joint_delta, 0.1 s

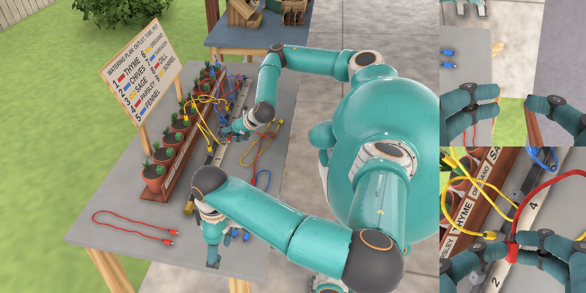R joints 88 46 -82 121 43 -101 -111, 489 -135 112, 62 -28 -73, -75 -48 -45, 7, tips 0 -14 128, 12 11 131, -12 10 131. L joints 114 106 -98 114 -73 86 119, 371 419 222, 0 0 -100, 0 100 0, 26, tips 0 22 130, 12 -21 131, -12 -21 130. Torso joints 471. Base. Camera 198 842 933, 25 -72 -65, -96 -25 -8

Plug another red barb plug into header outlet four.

R536501379513355464425493t500516491i500484489m500484489 L500500500500500500500501t500500500i500500500m500500500 B500500500
